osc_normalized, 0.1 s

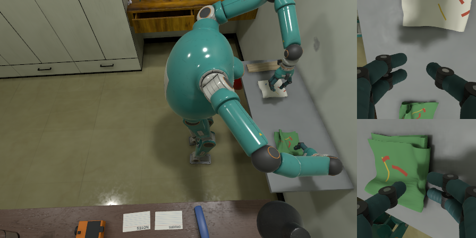R 423 -408 878, -1 56 -83, -1 -83 -56, 26, tips 0 -22 146, 12 21 147, -12 21 147. L 393 -60 971, 6 -2 -100, 100 1 6, 24, tips 0 21 145, 12 -20 147, -12 -20 146. Base. Camera -124 -782 1840, -3 53 -85, 100 -2 -5

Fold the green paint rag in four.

[0.003, -0.014, 0.029, -0.065, 0.005, -0.018, 0.59, 0.000, 0.000, 0.000, 0.000, 0.000, 0.000, 0.000, 0.000, 0.000, 0.000, 0.000, 0.000, 0.000, 0.000, 0.000, 0.61, 0.000, 0.000, 0.000, 0.000, 0.000, 0.000, 0.000, 0.000, 0.000, 0.000, 0.000, 0.000]
